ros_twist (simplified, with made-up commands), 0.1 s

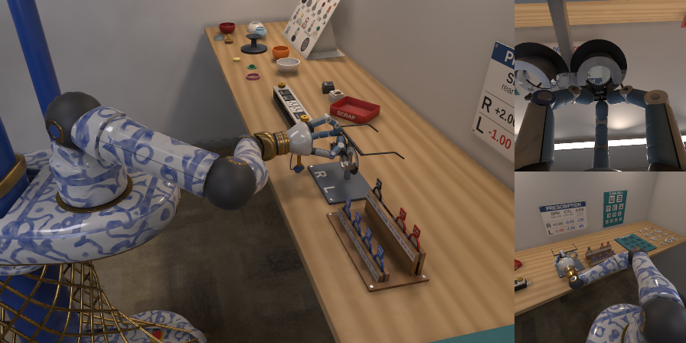R 625 248 133, 96 27 4, -25 81 53, 12, tips 0 -18 132, 16 9 133, -3 4 131. Camera 438 -776 680, -3 84 -55, 100 2 -2

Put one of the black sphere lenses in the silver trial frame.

twist: {linear: {x: 0.000, y: -0.001, z: -0.004}, angular: {x: 0.00, y: 0.00, z: 0.00}}
gripper: {position: 0.000}
thumb: {thumb_x: 0.000, thumb_y: 0.000, thumb_z: 0.000}
index: {index_x: 0.000, index_y: 0.000, index_z: 0.000}
middle: {middle_x: 0.000, middle_y: 0.000, middle_z: 0.000}
